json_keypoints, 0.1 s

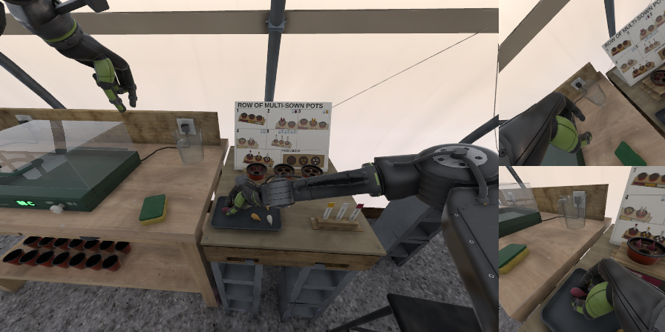R 479 96 20, -16 59 -79, 97 25 0, 12, tips 15 28 125, 15 66 125, 6 44 74, -10 40 66, -22 39 59. L 508 323 349, 0 0 -100, -100 0 0, 12, tips 15 -28 125, 15 -66 125, 6 -44 74, -10 -40 66, -22 -39 59. Base. Camera 112 5 461, 81 5 -59, 6 -100 0
{"right": {"points": [497.5, 25.2, 115.2, 462.9, 92.2, 20.4, 494.1, 100.4, 20.3], "thumb": [15.0, 27.6, 124.6], "index": [15.3, 66.1, 125.4], "middle": [6.4, 43.6, 74.0], "ring": [-9.8, 40.5, 66.1], "little": [-21.6, 38.9, 59.5]}, "left": {"points": [508.0, 323.0, 468.8, 491.8, 322.8, 348.9, 523.7, 322.8, 348.8], "thumb": [14.8, -27.7, 124.6], "index": [15.3, -65.6, 125.5], "middle": [6.3, -43.6, 74.3], "ring": [-10.1, -40.4, 65.7], "little": [-21.8, -39.4, 59.4]}, "base": [0.0, 0.0, 0.000]}

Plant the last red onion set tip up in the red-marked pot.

{"right": {"points": [497.6, 25.5, 115.0, 463.5, 92.7, 20.3, 493.7, 100.6, 20.2], "thumb": [15.0, 30.5, 124.6], "index": [15.3, 63.5, 125.4], "middle": [6.1, 43.8, 73.7], "ring": [-9.8, 40.5, 65.9], "little": [-21.4, 38.9, 59.5]}, "left": {"points": [508.4, 323.3, 468.6, 492.1, 323.1, 348.7, 524.1, 323.1, 348.6], "thumb": [14.8, -27.6, 124.6], "index": [14.4, -66.3, 125.4], "middle": [6.2, -43.6, 74.4], "ring": [-10.2, -40.4, 65.8], "little": [-21.5, -39.4, 59.5]}, "base": [-0.1, 0.2, 0.000]}
